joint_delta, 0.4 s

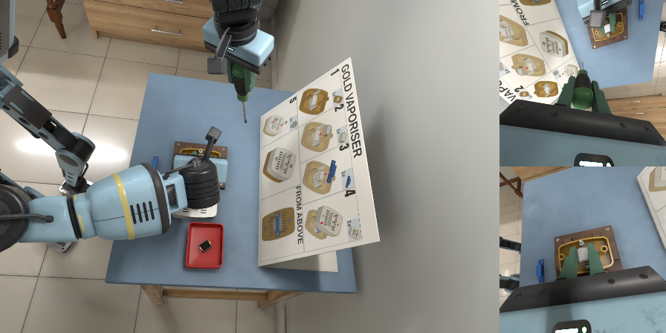R joints 94 1 -78 48 -73 69 -77, 546 105 48, -27 63 -72, 92 38 -1, 19. L joints 124 28 -82 86 82 -104 136, 585 174 277, 16 15 -98, -97 18 -14, 29. Torso joints 398. Camera 689 -266 758, -3 49 -87, 91 38 18

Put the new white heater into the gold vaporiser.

R498497500494499499496495 L500500500500500500500472
